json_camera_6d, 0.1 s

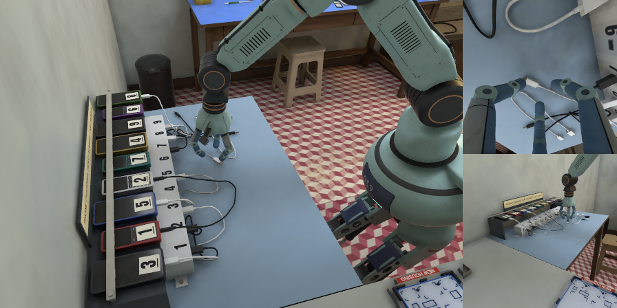R -51 -10 974, -5 71 70, -73 -51 46, 46, tips 0 -34 146, 26 14 147, -25 14 148. Base. Camera 672, 0 -75 -66
{"arm": {"position": [-0.051, -0.010, 0.974], "rotation": [-0.686, 0.482, -0.545, -0.726, -0.508, 0.464], "gripper": 0.046, "thumb": [0.000, -0.034, 0.146], "index": [0.026, 0.014, 0.147], "middle": [-0.025, 0.014, 0.148]}, "base": [0.000, 0.000, 0.000]}

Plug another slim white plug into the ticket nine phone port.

{"arm": {"position": [-0.051, -0.010, 0.974], "rotation": [-0.686, 0.482, -0.545, -0.725, -0.508, 0.464], "gripper": 0.040, "thumb": [0.000, -0.034, 0.146], "index": [0.021, 0.012, 0.148], "middle": [-0.020, 0.012, 0.148]}, "base": [0.000, 0.000, 0.000]}
